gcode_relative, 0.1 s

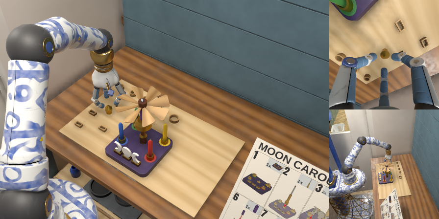R 528 205 70, 0 -1 -100, -41 91 0, 40, tips 0 -28 147, 24 14 146, -24 14 146. Camera -69 -437 921, 58 39 -72, 58 -81 3

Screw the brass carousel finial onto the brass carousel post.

G91 G1 X-0.9 Y-0.3 Z-2.6 A0.0 B0.0 C0.0 S39.9
